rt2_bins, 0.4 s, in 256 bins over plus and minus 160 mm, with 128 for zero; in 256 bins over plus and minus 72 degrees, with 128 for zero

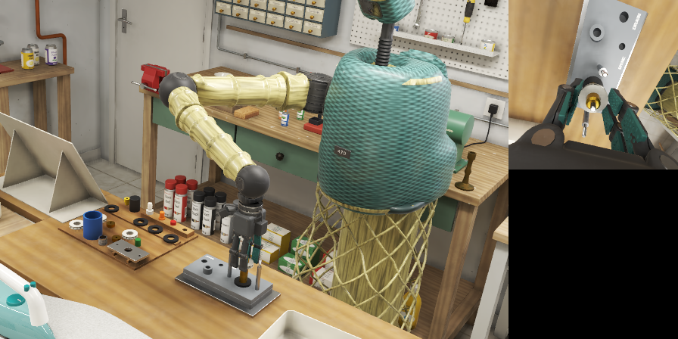R 698 61 118, 0 0 -100, -99 -14 0, 45. Camera 1878 1053 1042, -70 -59 -39, -67 74 9

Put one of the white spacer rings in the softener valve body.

0 128 128 95 128 128 128 165
